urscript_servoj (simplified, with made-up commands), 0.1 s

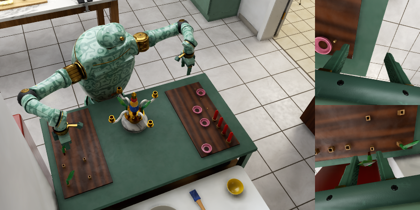R joints 151 70 -116 87 -128 137 -114, 495 -479 200, 0 0 -100, 98 -20 0, 34. L joints 114 87 -78 125 -128 135 -116, 394 398 123, 0 0 -100, -96 27 0, 70. Torso joints 177. Base. Camera 1358 -664 1509, -47 41 -78, 62 79 4
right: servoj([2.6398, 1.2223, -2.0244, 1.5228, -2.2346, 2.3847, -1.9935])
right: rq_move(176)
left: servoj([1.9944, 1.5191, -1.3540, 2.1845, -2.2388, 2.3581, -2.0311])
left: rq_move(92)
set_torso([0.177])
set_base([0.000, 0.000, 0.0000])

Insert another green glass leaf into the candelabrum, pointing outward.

right: servoj([2.7298, 1.1486, -2.0333, 1.5425, -2.2248, 2.4932, -2.0817])
right: rq_move(197)
set_base([0.000, 0.000, 0.0002])
